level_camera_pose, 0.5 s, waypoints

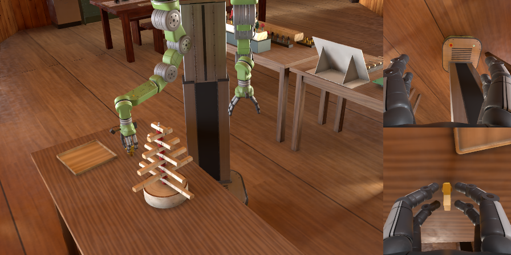R -383 1082 1774, 0 100 0, -51 0 86, 25, tips 19 -21 147, 18 21 147, -18 21 147, -18 -21 146. L 223 945 1863, 0 100 0, -100 0 -5, 126, tips 18 74 147, 18 -74 147, -18 -74 147, -18 74 147. Base. Camera 1131, -3 48 88, 100 6 0
R404770694500600500449500586025t500500500i500500500m500500500r500500500 L556736716500600500400500495126t500500500i500500500m500500500r500500500 B500500500

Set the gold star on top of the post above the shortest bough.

R404770694500600500449500586008t500510500i500491500m500491500r500509500
